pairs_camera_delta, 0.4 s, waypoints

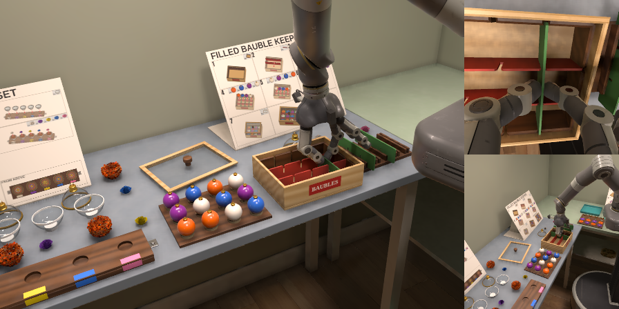R 233 2 1164, 20 83 53, 90 -37 24, 0, tips 0 -12 176, 30 113 167, 0 11 178, -30 111 168. Base. Camera 1455, -7 -87 -49

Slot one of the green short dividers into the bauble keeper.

position x=+0 y=+6 z=+3 rotation rx=+0.2 ry=+0.0 rz=+0.3 thumb thumb_x=+0 thumb_y=+4 thumb_z=-2 index index_x=+0 index_y=+0 index_z=+0 middle middle_x=+0 middle_y=-6 middle_z=-2 ring ring_x=+0 ring_y=+0 ring_z=+0 | base forward=+0 left=+0 turn_left=+0.0
